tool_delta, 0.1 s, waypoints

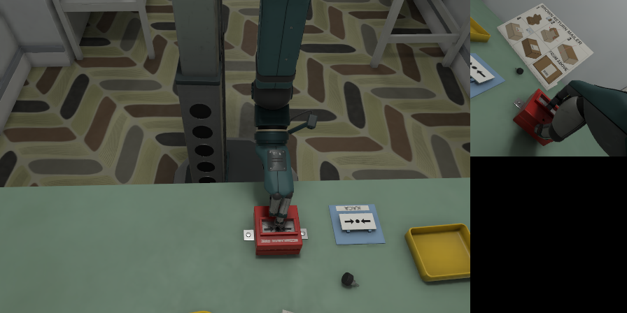R 86 652 351, -2 97 -25, 3 -25 -97, 19, tips 15 22 124, 15 69 125, 7 43 67. Base. Camera 701, 0 80 60, 100 -1 0

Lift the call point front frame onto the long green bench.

R498504486499500501486t501510498i501489498m500500498 B500500500
